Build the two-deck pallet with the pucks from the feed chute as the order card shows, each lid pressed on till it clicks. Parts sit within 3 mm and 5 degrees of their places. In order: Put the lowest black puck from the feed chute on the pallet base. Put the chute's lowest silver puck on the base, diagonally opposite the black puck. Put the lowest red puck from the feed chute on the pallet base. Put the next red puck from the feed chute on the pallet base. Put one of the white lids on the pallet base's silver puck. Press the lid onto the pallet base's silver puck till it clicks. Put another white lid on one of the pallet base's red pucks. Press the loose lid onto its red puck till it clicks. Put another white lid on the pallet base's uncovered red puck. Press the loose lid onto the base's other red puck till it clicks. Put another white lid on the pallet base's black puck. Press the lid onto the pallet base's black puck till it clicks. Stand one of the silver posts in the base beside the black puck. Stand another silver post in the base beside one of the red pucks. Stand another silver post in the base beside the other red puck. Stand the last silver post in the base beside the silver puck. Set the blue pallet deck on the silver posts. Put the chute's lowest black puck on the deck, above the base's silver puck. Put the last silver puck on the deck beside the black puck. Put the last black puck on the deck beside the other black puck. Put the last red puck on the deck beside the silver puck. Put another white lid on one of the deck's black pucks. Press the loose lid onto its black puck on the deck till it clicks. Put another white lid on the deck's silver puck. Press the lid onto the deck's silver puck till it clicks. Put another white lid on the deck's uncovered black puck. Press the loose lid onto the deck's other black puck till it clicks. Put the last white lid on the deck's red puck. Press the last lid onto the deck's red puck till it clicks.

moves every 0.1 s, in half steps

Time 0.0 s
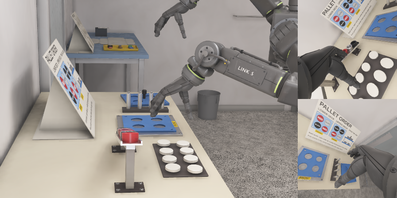C515 R520542615500600500404500529081t513490603i518589604m503590605r489590602l476588586e586481670 L518587523500600500596500471081t513510603i518411604m503410605r489410602l476412586e604561481

R503498503 L502498501
B500500505
B500499517
B501497534
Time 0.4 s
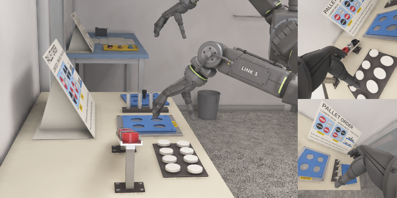C515 R520542612500600500403500526081t513490603i518589604m503590605r489590602l476588586e584481669 L520587519500600500597500474081t513510603i518411604m503410605r489410602l476412586e606561480

B501496549
L504498501 B501495560
B501495568
B502495571
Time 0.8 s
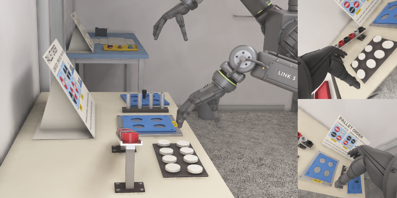C515 R519542592500600500400500508081t513490603i518589604m503590605r489590602l476588586e573481661 L537587501500600500600500492081t513510603i518411604m503410605r489410602l476412586e627561479

B502495568
R502500501 B501495561
B501496550
B501497535
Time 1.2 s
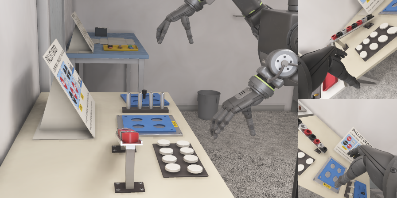C515 R522542575500600500400500492081t513490603i518589604m503590605r489590602l476588586e563481651 L555587488500600500600500509081t513510603i518411604m503410605r489410602l476412586e648561481

B500499517
hold
hold
R500498518499498502500 B500500500
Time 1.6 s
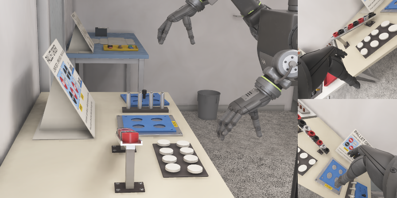C515 R523543573500600500401500490081t513490603i518589604m503590605r489590602l476588586e562481649 L557587487500600500599500510081t513510603i518411604m503410605r489410602l476412586e652561482

R496500539497496503500
R490502572495492503500
R484506601492490506500e501506608
R475524620489486507500e502516626
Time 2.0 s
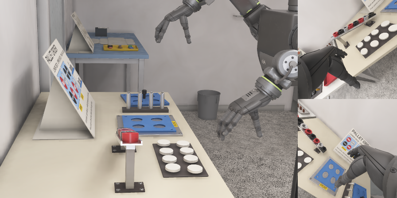C515 R520543585497600497401497485081t513490603i518589604m503590605r489590602l476588586e562481660 L557587487500600500599500510081t513510603i518411604m503410605r489410602l476412586e652561482

R472544625489486507500
R470566621489484507500
R468578614491486508500
R469586609491486508500
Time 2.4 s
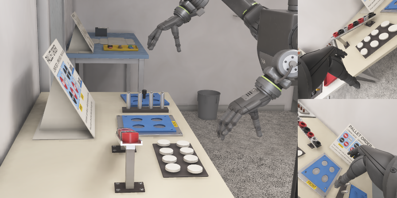C515 R514554605493599489403491476081t513490603i518589604m503590605r489590602l476588586e561488682 L557587487500600500599500510081t513510603i518411604m503410605r489410602l476412586e652561482

R470588608491486508500e500602622
R472588609491486505500e507624623
R469588609489486507500e521636622
R468588611491486508500e537630606
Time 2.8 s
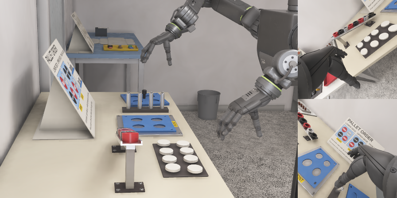C515 R509569623491598483406485469081t513490603i518589604m503590605r489590602l476588586e563508703 L557587487500600500599500510081t513510603i518411604m503410605r489410602l476412586e652561482

R469588609491486508500e551620595
R470586605491486508500
R470582595492488506500
R477566575493490505500e539556538
